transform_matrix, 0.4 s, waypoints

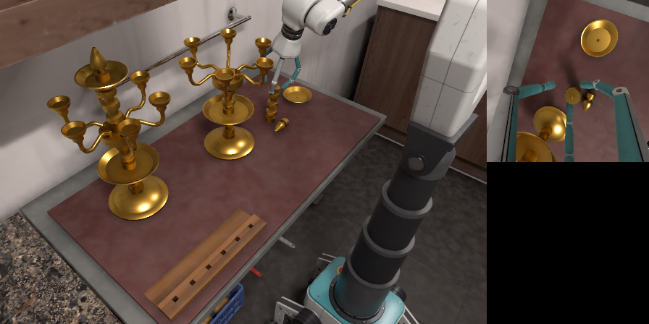R 520 -82 136, 26 -1 -97, -97 3 -26, 52, tips 0 -36 200, 31 18 200, -21 16 197. Base. Camera -116 705 791, 50 -51 -70, -71 -70 1
matrix: -0.032 -0.966 0.257 0.520 -0.999 0.030 -0.012 -0.082 0.004 -0.258 -0.966 0.136; gripper: 0.052; thumb: 0.000 -0.036 0.200; index: 0.031 0.018 0.200; middle: -0.021 0.016 0.197
base: 0.000 0.000 0.000

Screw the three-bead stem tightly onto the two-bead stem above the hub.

matrix: -0.032 -0.975 0.220 0.518 -0.999 0.030 -0.011 -0.076 0.004 -0.221 -0.975 0.134; gripper: 0.064; index: 0.031 0.018 0.201; middle: -0.044 0.018 0.202
